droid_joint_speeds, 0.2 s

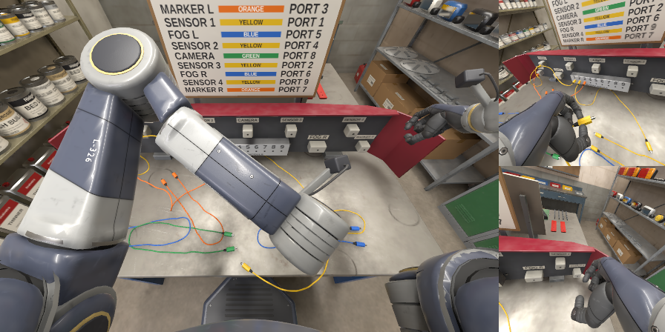R joints 93 94 -75 98 -90 62 -136, 478 -437 1100, 19 33 -93, 87 -49 0, 16, tips 17 25 106, 17 68 107, 7 44 74, -10 40 66, -21 39 59. L joints -15 112 -98 114 -102 108 -5, 324 -69 1048, 28 -32 -91, -75 -67 0, 2, tips 18 -34 106, 19 -58 108, 7 -45 62, -10 -43 56, -22 -42 51. Torso joints 580. Base. Head 0 52. Camera 108 -2 1434, 61 0 -79, 0 -100 0

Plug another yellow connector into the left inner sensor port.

[0.00, 0.00, 0.00, 0.00, 0.00, 0.00, 0.01, 0.84, 0.000, 0.000, 0.000, 0.000, 0.000, 0.000, 0.000, 0.000, 0.000, 0.000, 0.000, 0.000, 0.000, 0.000, 0.000, 0.01, 0.00, 0.00, 0.01, 0.00, 0.00, 0.00, 1.00, 0.004, 0.000, -0.005, 0.000, 0.000, 0.000, 0.000, 0.000, 0.000, 0.000, 0.000, 0.000, 0.000, 0.000, 0.000, 0.000, 0.000, 0.000, 0.00, 0.00, 0.00]
